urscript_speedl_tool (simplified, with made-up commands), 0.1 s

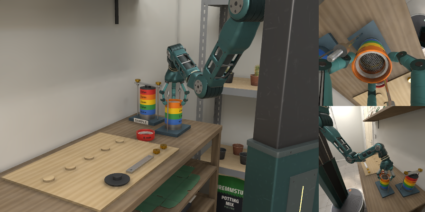R 73 361 1507, 0 100 0, -1 0 -100, 75, tips 0 -46 152, 40 23 152, -40 23 152. Base. Camera 509, 0 25 97, 100 -2 0

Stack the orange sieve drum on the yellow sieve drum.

speedl(in_tool([-0.001, 0.000, 0.005, 0.00, 0.00, 0.00]), a=5)
rq_move(149)
set_thumb([0.000, -0.106, 0.023])
set_index([0.148, 0.081, 0.039])
set_middle([-0.146, 0.080, 0.039])
set_base([0.000, 0.000, 0.00])
